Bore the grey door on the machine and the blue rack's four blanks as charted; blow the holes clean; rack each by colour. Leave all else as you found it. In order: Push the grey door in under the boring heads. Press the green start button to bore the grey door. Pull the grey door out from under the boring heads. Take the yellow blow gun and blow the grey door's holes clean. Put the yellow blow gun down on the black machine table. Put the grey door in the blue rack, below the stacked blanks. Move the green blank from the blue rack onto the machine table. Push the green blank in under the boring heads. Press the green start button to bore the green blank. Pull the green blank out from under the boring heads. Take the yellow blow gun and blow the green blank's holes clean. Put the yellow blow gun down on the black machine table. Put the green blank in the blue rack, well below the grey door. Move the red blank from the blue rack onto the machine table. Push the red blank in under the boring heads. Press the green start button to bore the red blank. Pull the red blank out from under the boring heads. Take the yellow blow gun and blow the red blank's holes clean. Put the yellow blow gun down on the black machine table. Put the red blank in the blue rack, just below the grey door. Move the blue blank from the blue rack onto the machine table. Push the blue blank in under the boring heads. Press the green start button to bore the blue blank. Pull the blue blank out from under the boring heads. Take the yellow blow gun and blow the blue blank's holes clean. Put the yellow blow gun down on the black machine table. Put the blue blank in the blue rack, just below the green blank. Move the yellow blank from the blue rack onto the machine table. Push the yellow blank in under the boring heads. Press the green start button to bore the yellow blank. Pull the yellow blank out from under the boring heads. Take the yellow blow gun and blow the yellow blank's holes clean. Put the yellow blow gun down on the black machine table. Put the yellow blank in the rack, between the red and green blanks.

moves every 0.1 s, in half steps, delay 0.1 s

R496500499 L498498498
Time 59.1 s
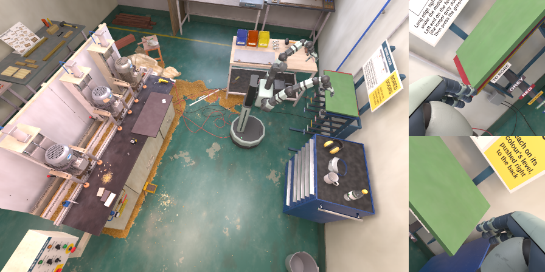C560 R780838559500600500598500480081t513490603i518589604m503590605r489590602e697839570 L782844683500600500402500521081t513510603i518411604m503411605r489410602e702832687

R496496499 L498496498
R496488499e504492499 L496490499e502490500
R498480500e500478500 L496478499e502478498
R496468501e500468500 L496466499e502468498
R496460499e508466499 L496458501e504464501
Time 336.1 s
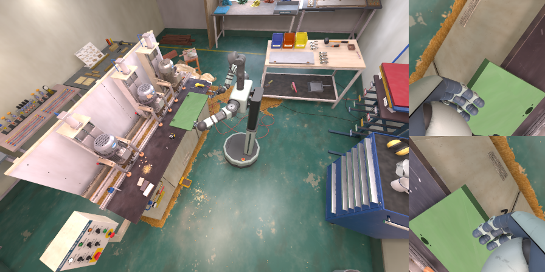C556 R461848634405492529492600503062t513502604i518576605m504577605r490577602e539781659 L416848523411491545508400496038t512486604i518435605m503436605r489435602e453778456

hold
hold
hold
hold
hold
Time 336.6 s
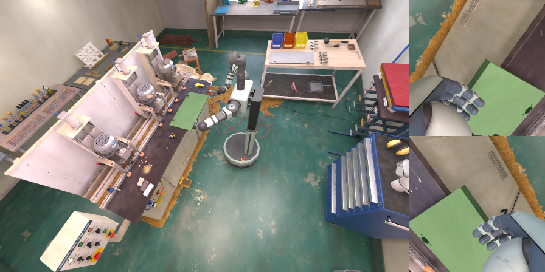C556 R462848634405491529492600503062t513502604i518576605m504577605r490577602e540781659 L417848523411491545508400496038t512486604i518435605m503436605r489435602e453778455

R499506490t500504501i500498500m500497501r500497500 L507506510t500498500i500502500m500502500r500502500
R495516476500498500500t500508501i500494500m500494501r500493500 L513516523500502500500t500495500m500501500
R484532461500496500500t500510500i500491500m500491500r500490500 L518528545500504500500t501486497i500507499m500503499
R476544447500496500500t500510500i500490500m500489500r500489500 L523540562500504500500t500498500i500501500m500500501
R473552437499496498500t500502500i500497500m500498500r500495500 L527548575498504499500t500504500
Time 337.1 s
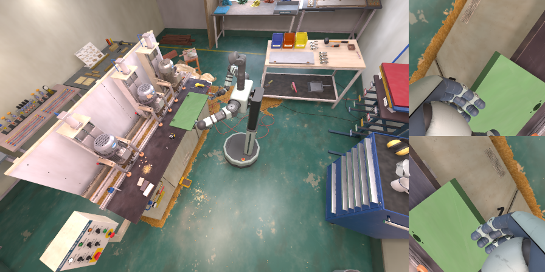C556 R459853628404491527492600503046t513510605i518569605m504570605r490569602e534784656 L420853530412491547508400496026t513478603i518440605m503438604r490437602e451781462

R472554433499496498500t501517497i500489499m500494499r500496500 L528550579498504499500m500500501
R471556431500494500500t500500499i500498500m500498500 L530552581500506500500
R474554433500494500500t499500500i500499500m500499500 L531550576500506500500
R471552438501494498500t499496501i500501500m500499500 L526548574499504498500
R470546448 L516542566499504498500
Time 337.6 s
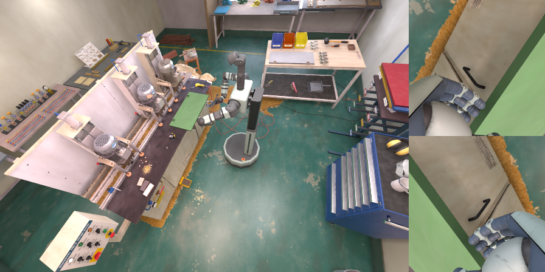C556 R451868610403492522493600503035t512516604i518563605m504565605r490564602e517798644 L427867553414492551507400497034t513484604i518438605m503438606r490437602e449796482

R465534467499498498500 L500532554
R461520489 L482520539500502500500
R460510506500498500500 L468510526498502501500
R456504513 L460504520
R459500516 L457500515
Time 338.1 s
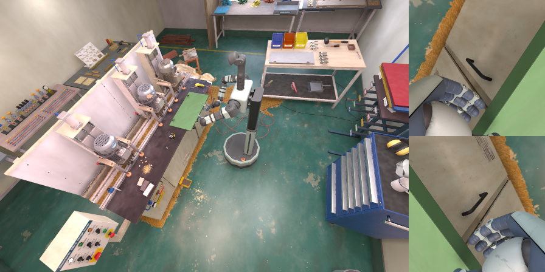C556 R441875605402493521493600503034t512516605i518562605m504563605r490564602e514805636 L424873564415493553507400497034t513484604i518438605m503438606r490437602e453805489

R463498515 L460498512
R472498511 L474500510
R483498507 L483500507
R495498504
R500498500
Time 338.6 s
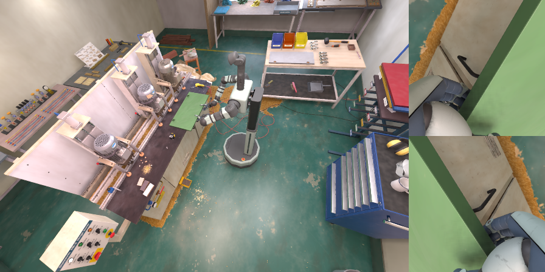C556 R431876608402493521493600503034t512516605i518562605m504563605r490564602e513806635 L415874568415493553507400498034t513484604i518438605m503438606r490437602e453806490

L502498499
hold
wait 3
R504498501
hold
hold
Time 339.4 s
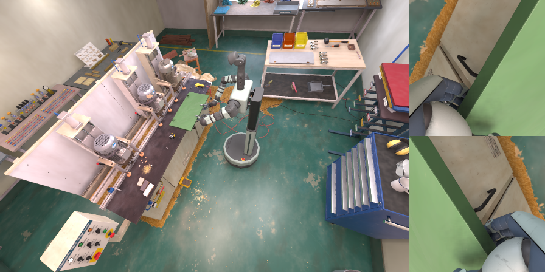C556 R431876609402493520493600503034t512516605i518562605m504563605r490564602e513805635 L414874568415493553507400498034t513484604i518438605m503438606r490437602e453806490

hold
Rt500504500i500497500m500497500r500497500 Lt500497500i500503500m500505499r500504500
Rt500505500i500496500m500495500r500496500 Lt500496500i500504500m500506499r500506500
Rt500505500i500496500r500496500 Li500504500
Rt500505500i500496500m500496500r500496500 Lt500496500i500504500m500505500r500506500
Rt500504500i500496500m500496500r500496500 Li500504500m500504500r500506500
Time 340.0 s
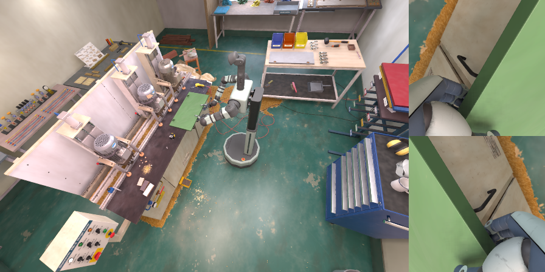C556 R431876609402493520493600503025t512521605i518558605m504559605r490559602e513805636 L414874568415493553507400498026t513481604i518442605m503443605r490442602e453806490

Rt500504500i500496500m500496500r500496500 Lt500497500i500504500m500504500r500506500
Rt500504500i500496500m500496500r500496500 Lt500497500i500504500m500505500r500506500
Rt500504500i500496500m500495500r500496500 Lt500497500i500504500m500499500r500501499
Rt500501500i500501500r500496500 Lt500496500i500505500r500500499
R502498499t502516494i499492497m500496498r500495500 Li500499500
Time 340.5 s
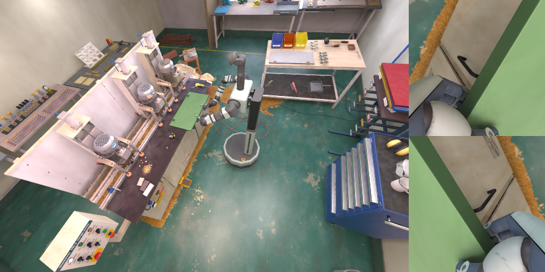C556 R431876609402493520493600503016t513525605i518554606m504554606r490554602e513805636 L414874568415493553507400498017t513476604i518447605m503446605r489448602e453806490

Rt504531485i499483493m500492496r500496499 Lt500496500i500499500
Rt506541474i499476489m500488494r500493498 Lt500493498i500507498m500503499r500501500
Rt506539475r500492497 Lt502478491i499518494m500508497r501504499
Rt506539475i499476489m501487494 Lt505465480i499526488m501512495r501507498
Rr501492497 L503498497t506463477i499527487m501512495r501508497
R507500496 L507498496t506463477i499527486m500512495
R513498494 L513498494
R520498492 L520496492m500512495
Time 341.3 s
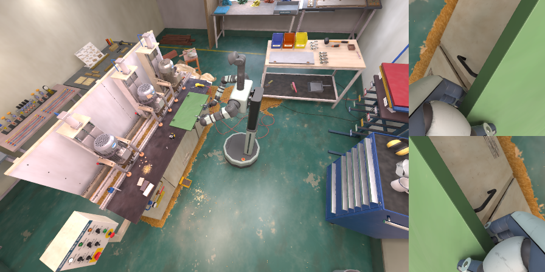C556 R431876609402493520494600503012t513528604i518552605m504553605r489553602e513805636 L414874568415493553507400498012t513472604i517448605m504447605r490448602e453806490

R524498491 L526496490502500499500
R526498490 L526496490
R522498491 L520496492
R515498495 L515496493
R510498497
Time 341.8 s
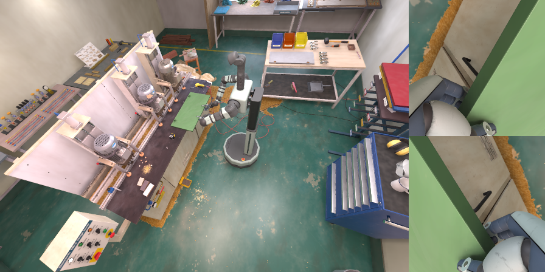C556 R436876607402493520494600503012t513528604i518552605m505553605r489553602e514805636 L419874566415493553506400498012t513472604i518448605m503447605r490448602e453806489

hold
L504496499
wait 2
Rt502522491i499488496m499494498r500496499 Lt502479492i499515495m501506498r500504499
Rt499500500i500499500m500499500r500499500 Lt499500500i500501500m500501500r500501500
Rt500499500i500501500m500501500r500501500 Lt500501500i500499500m500499500r500499500
hold
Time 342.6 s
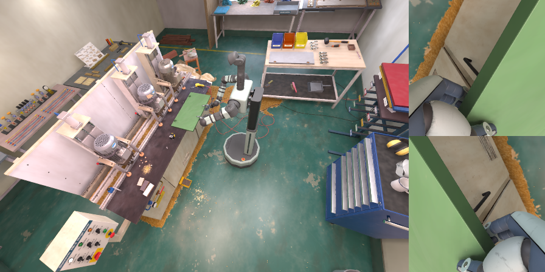C556 R437876606402493520494600503013t513528604i518553605m504553605r489553602e514805636 L420874566415493553507400498013t513472604i518447606m503447605r490447602e453806489

Rt500500499i500501499m500501499r500501500 Lt500500499i500500499m500500499r500499499
Ri500501500r500501500 Lt500501500m500500499
Rt500496500i500504500m501505500r500505500 Lt500505500i500496500m500496500r500496500
Rt500490500i500509500m500509500r500508499 Lt500509501i500492500m500491500r500492500
Rt500488500i500511500m499511500r500510499 Lt500511500i500489499m500488500r500489500
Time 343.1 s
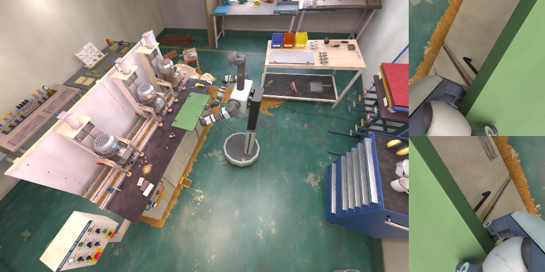C556 R438876606402493521493600503021t513524604i518557605m505558605r489557603e514805636 L420873566415493553507400497021t513476604i518442606m503443605r490443602e453805489

Rt500492500i500507500m499507500r500506500 Lt500508500i500494499m500493500r500493500
Ri500502500m499502500 Lt500505500i500498500m501498500
Lm501502500
hold
L501498498
hold
R500498500 L500498500
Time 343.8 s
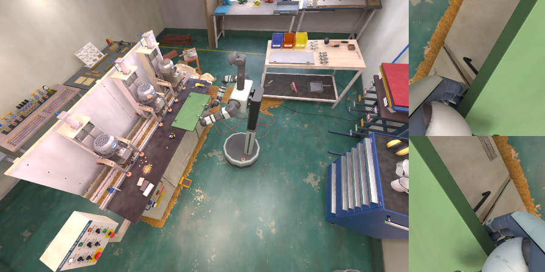C556 R437876606402493520493600503039t512514604i518565605m503565605r489565602e514805636 L420873566415493553507400497039t513486604i518435605m504436605r490435602e453805489

hold
R498498501 L500500500
R494498502 L494498502
R487498504 L485498505
R480498508 L477498507
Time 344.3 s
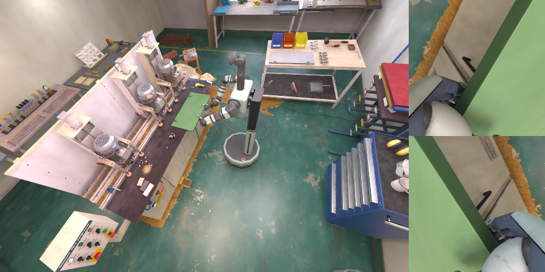C556 R436876607402493520493600503039t512514604i518565605m503565605r489565602e514805636 L419873566415493553507400497039t513486604i518435605m504436605r490435602e453805489

R474498510501500502500 L474500510501500502500
R474500510502500506500 L476502511502500506500
R480502508505500509500 L482502510503500510500
R489500505505500509500 L487500504503500510500
R493500504503500510500 L490498503505500509500
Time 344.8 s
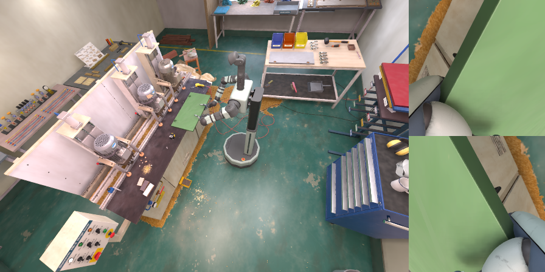C556 R430875609403488520489599505039t512513604i518565605m503565605r489565602e512806634 L413874569416488552511401496039t513486604i518435605m504436605r490435602e454807492

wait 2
Lt500499500
Rt500502501
Lt500499501
R498504501501500504500t500501500i500497500m500497500r500496500 Lt500500501i500503500m500503500r500503500
Ri500496501m500496501r500495500 Li500505500m500504500r500505500
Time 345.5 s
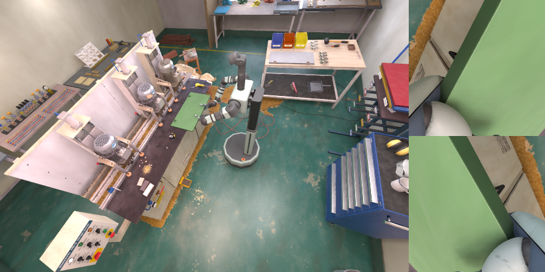C556 R429875610403486520487599505039t512513605i518565605m503565605r489565602e511807633 L412873569416485552514401494039t513487604i518435605m504436605r490435602e454807493

R499504502i500496500m500496500r500494500 Li500505500m500504500r500505500
Ri500495500m500495500r500494500 Li500505500m500504500r500505500
Rt500501500i500494500m500495500r500494500 Lt500499499i500505500m500504500r500505500
Rm500495500r500494500 Li500505500m500504500r500505500
Ri500495500m500495500r500499500 Li500505500m500504500r500505500
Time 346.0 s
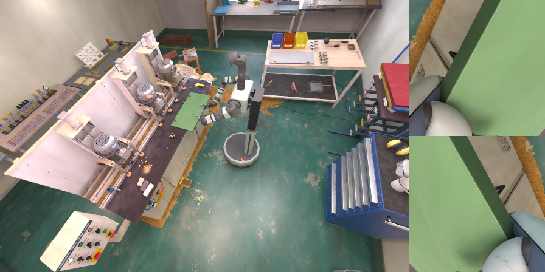C556 R429875610403486520487599506033t512513604i518558605m503559605r489556602e511807633 L412873569416485552514401494033t513487605i518442605m504442605r490442602e454807493

Ri500499500m500495500 Li499500500m500504500r500505500
Rt501510499i499494498m500498499r501497499 Lt500499500i500502499m499500500r500505500
Rt503528493i499485495m500494497r501495498 Lt501482497i499511497m500503499r500502499
Rt505541484i499476490m500489495r501493498 Lt503466490i499520493m500508497r500505498
Rt504535484i499474488m501486494r500491497 Lt505458481i499526488m501513494r501508497
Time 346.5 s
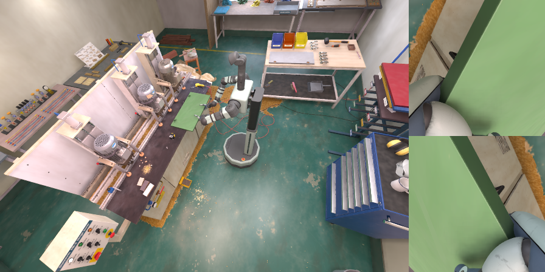C556 R429876610403487520488599506015t513527602i517554605m503555605r490554602e511807633 L412874569416486552513401495021t513479603i517446605m503445605r489447602e454807493

Rt503526487 L498496501502500506500t504471486m500512494r501508497
R498496501503500510500t503526487 L498494501504502507500t504470485i499528487m500515494
R498490501504500513500r501492497 L496488501505502509500
R498478501503500516500 L498476501505500511500t503470484
R500458500503500516500 L498456499508500512500i498528486
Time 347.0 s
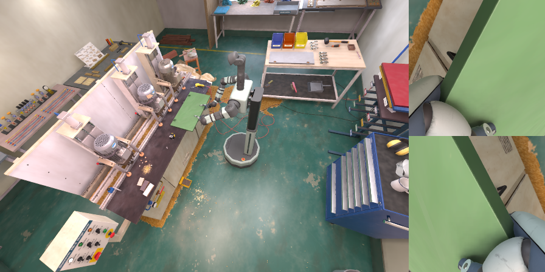C556 R429876610403485520486599507012t514529602i517553605m505554604r489553602e511807632 L412874569416484553516401495012t513472602i518447605m502447605r490448602e454807494

R501434496 L499434496
R502420491 L501420489
R500414487 L500414487
R497422489 L497422489
R496444493 L496444493e490470488
